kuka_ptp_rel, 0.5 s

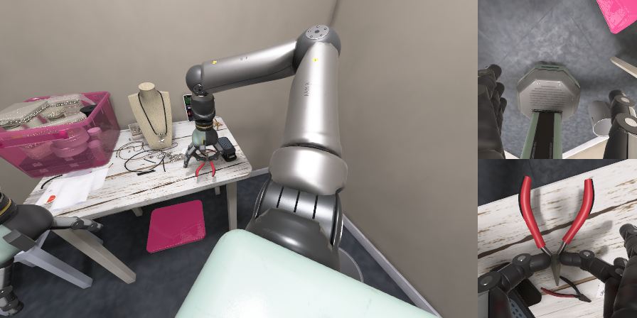R joints -6 121 1 113 -67 25 87, 422 -484 56, 6 4 -100, 83 55 7, 8, tips 0 -16 129, 23 80 144, 0 10 131, -23 81 144. L joints 121 4 -101 91 -81 31 -94, 483 -43 105, 0 0 -100, 0 -100 0, 126, tips 0 76 145, 23 -74 147, 0 -74 147, -23 -74 147. Torso joints 440. Camera 90 -80 478, 33 -70 -63, -90 -43 0

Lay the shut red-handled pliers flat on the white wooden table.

R: PTP_REL {A1 -6.38, A2 3.97, A3 3.94, A4 -15.62, A5 -1.75, A6 6.22, A7 7.55}
R: GRIP(0.0)
L: PTP_REL {A1 -0.01, A2 -0.03, A3 -0.02, A4 -0.06, A5 0.00, A6 0.01, A7 -0.03}
